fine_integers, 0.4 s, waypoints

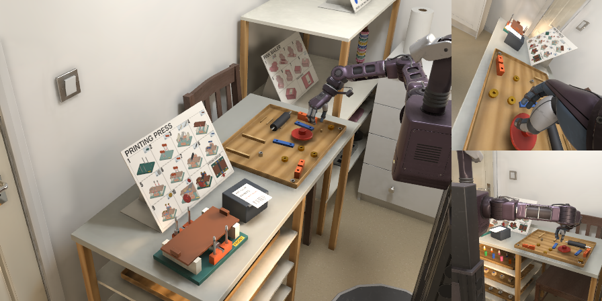R 418 -428 120, 0 3 -100, 71 71 2, 26, tips 13 20 105, 20 59 105, 6 59 105, -9 34 55, -18 33 50. Base. Camera 204 1389 1153, 26 -79 -55, -95 -32 0
41839,-42807,12020,-11944,-28922,-473,2605,1304,2014,10474,1995,5866,10523,559,5893,10544,-868,3364,5545,-1816,3250,5001,0,0,0

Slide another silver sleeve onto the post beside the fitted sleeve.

34291,-55602,5281,-11897,-29100,73,2586,1294,2012,10473,1993,5892,10521,562,5886,10547,-874,3362,5536,-1790,3249,5013,2,1,0
